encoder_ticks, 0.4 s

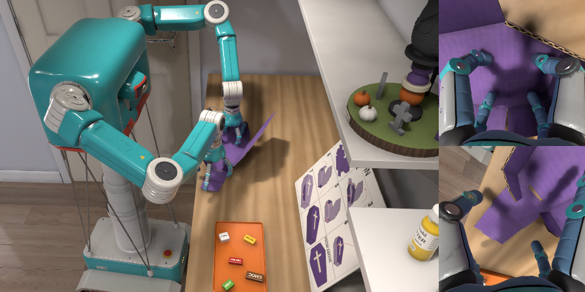R joints 63 35 -69 103 68 -90 86, 407 -108 42, 2 -1 -100, 99 -13 2, 94, tips 0 -55 124, 96 0 109, 0 52 124, -93 0 112. L joints 93 33 -112 94 95 -52 23, 440 119 14, 1 -1 -100, -61 79 -1, 70, tips 0 42 123, 42 0 123, 0 -41 123, -42 0 123. Torso joints 487. Base. Camera 558 -1050 998, -10 74 -66, 99 14 1
2761,2441,1266,3224,2822,1021,3024,94,0,-55,124,96,0,109,0,52,124,-93,0,112,3103,2429,776,3114,3132,1462,2305,70,0,42,123,42,0,123,0,-41,123,-42,0,123,487,0,0,2048

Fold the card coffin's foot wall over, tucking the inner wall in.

2755,2437,1261,3215,2814,1029,3019,75,0,-44,123,97,0,108,0,43,123,-96,0,108,3096,2418,768,3106,3119,1468,2316,73,0,42,123,41,0,124,0,-43,124,-41,0,123,486,0,0,2048
